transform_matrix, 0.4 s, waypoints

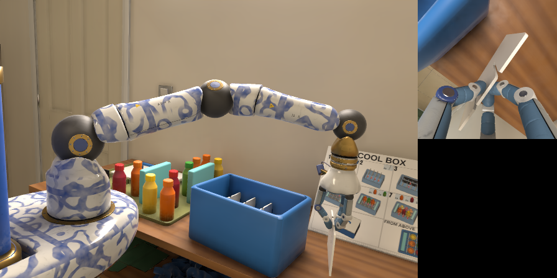R 414 -510 143, 1 -1 -100, 25 -97 1, 0, tips 0 -10 146, 6 4 145, -4 4 145. Base. Camera -398 -620 493, 84 51 -20, 53 -85 6
matrix: 0.968 0.251 0.009 0.414 0.251 -0.968 -0.006 -0.510 0.007 0.008 -1.000 0.143; gripper: 0.000; thumb: 0.000 -0.010 0.146; index: 0.006 0.004 0.145; middle: -0.004 0.004 0.145
base: 0.000 0.000 0.000

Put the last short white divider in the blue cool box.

matrix: 0.968 0.251 0.007 0.414 0.251 -0.968 -0.004 -0.494 0.006 0.005 -1.000 0.259; gripper: 0.030; thumb: 0.000 0.015 0.129; index: -0.023 -0.013 0.119; middle: 0.024 -0.013 0.118
